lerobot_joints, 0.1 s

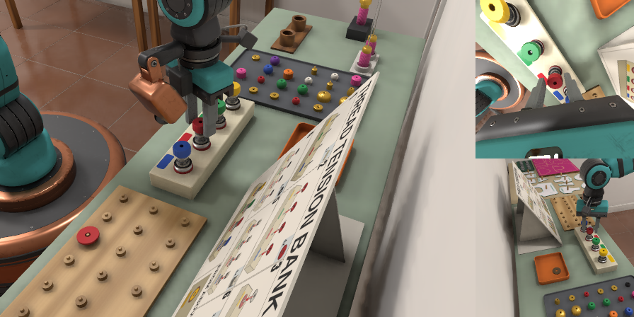R joints -15 1 106 0 72 108, 639 151 84, 0 0 -100, 100 -5 0, 37. Camera 1079 -226 536, -50 54 -68, 72 70 2
{"j1.pos": -14.7, "j2.pos": 1.4, "j3.pos": 106.3, "j4.pos": -0.1, "j5.pos": 72.4, "j6.pos": 107.6, "grip.pos": 33}

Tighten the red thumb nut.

{"j1.pos": -14.7, "j2.pos": 1.4, "j3.pos": 106.2, "j4.pos": -0.2, "j5.pos": 72.5, "j6.pos": 74.2, "grip.pos": 33}
